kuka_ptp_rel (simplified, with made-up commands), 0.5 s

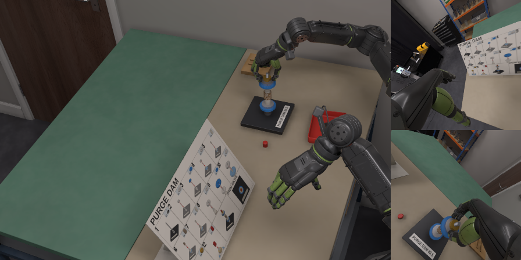R joints 102 96 -78 101 75 -81 28, 396 -559 193, -1 0 -100, 91 -41 -1, 31, tips 15 24 124, 23 70 126, 7 70 125, -10 40 62, -21 39 58. L joints 115 21 -71 80 -104 102 -125, 524 75 364, 0 0 -100, -100 0 0, 96, tips 15 12 123, 21 -106 124, 4 -106 125, -13 -107 122, -28 -104 102. Torso joints 393. Base. Camera 838 887 1459, -8 -71 -70, -97 21 -10

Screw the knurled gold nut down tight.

R: PTP_REL {A1 -0.67, A2 -0.38, A3 0.64, A4 -8.53, A5 15.57, A6 2.56, A7 -29.38}
R: SET_middle({middle_x -0.7, middle_y 0.1, middle_z 0.9})
R: SET_ring({ring_x 0.0, ring_y -0.1, ring_z 2.9})
L: PTP_REL {A1 -0.01, A2 0.12, A3 0.04, A4 0.20, A5 0.02, A6 0.03, A7 0.08}
SET_base({forward -0.2, left -0.1, turn_left -0.05})
